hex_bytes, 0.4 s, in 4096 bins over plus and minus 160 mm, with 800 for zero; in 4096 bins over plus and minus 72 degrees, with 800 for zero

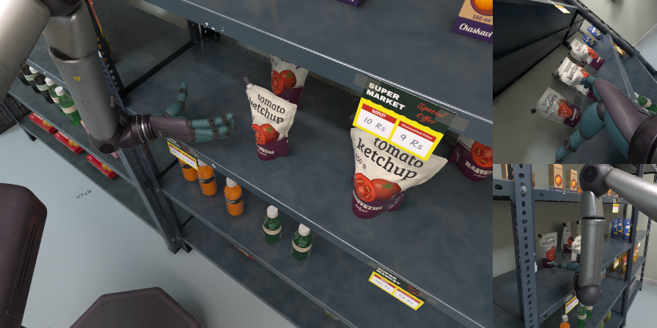R -109 548 592, 70 -10 71, 71 0 -70, 96, tips 15 -31 112, 21 124 112, 4 124 114, -13 125 110, -29 121 89. Camera 1583, -4 80 60, 100 5 0

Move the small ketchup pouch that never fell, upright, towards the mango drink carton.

7356E7BE07BA7AE80B000800800800800800800800800800800800800800800800
